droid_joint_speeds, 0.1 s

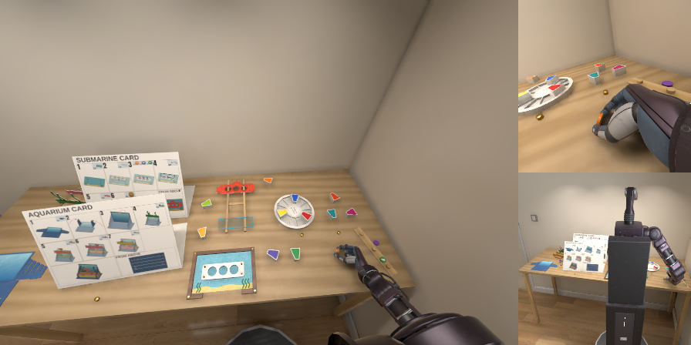R joints -18 37 -7 62 3 18 100, 358 -384 13, 58 54 -61, 68 -73 0, 9, tips 13 24 104, 13 53 105, 6 37 54, -9 35 48, -18 35 44. Torso joints 841. Base. Camera 128 -19 764, 68 -14 -71, -21 -98 0

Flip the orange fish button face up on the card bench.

[0.01, 0.01, -0.01, -0.04, 0.00, 0.03, 0.01, 1.00, 0.000, 0.000, 0.000, 0.000, 0.009, 0.010, 0.000, 0.000, 0.000, 0.000, 0.000, 0.000, 0.000, 0.000, 0.000, 0.000, 0.000, 0.000, 0.00]
